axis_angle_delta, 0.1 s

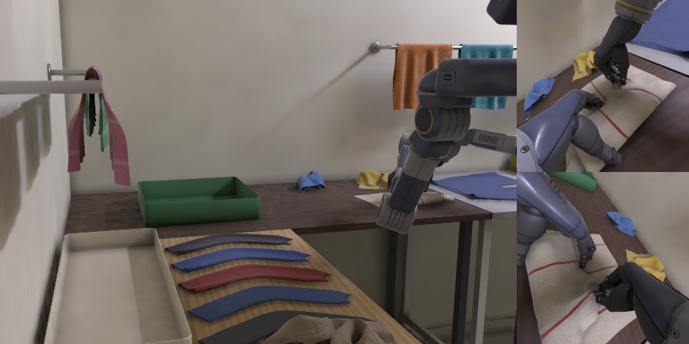R 617 -69 20, -9 8 -99, 67 74 0, 0, tips 14 41 125, 22 51 126, 4 48 126, -13 47 121, -27 49 109. L 546 18 20, 1 -17 -98, -99 13 -4, 96, tips 15 12 123, 21 -97 126, 4 -106 125, -12 -107 122, -28 -105 102. Base. Camera -1116 980 468, 95 -25 -19, -26 -97 0

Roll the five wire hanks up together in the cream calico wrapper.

right position: 0.0 0.0 0.0; thumb: 0.2 1.6 -0.6; index: -0.2 -1.0 -0.3; middle: 0.0 -0.5 -0.2; ring: 0.0 0.0 0.0; little: 0.0 0.0 0.0
left position: -0.1 0.0 -0.2; rotation: 0.25 0.94 -0.23 0.5; thumb: 0.0 0.0 0.0; index: 0.0 0.5 0.1; middle: 0.0 0.0 0.0; ring: 0.0 0.0 0.0; little: 0.0 0.0 0.0
base: 0.0 0.0 0.0
